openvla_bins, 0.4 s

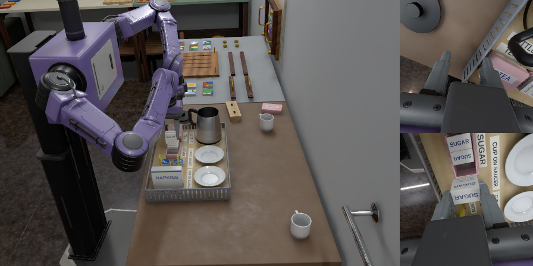R -108 -2 1433, 5 83 55, 100 -3 -4, 40. L -93 -101 1648, 5 83 55, 31 51 -80, 46. Base. Camera 937, -5 -83 -56

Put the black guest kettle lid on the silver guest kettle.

129 139 138 128 128 128 104 134 111 186 128 119 121 126 128 128 128
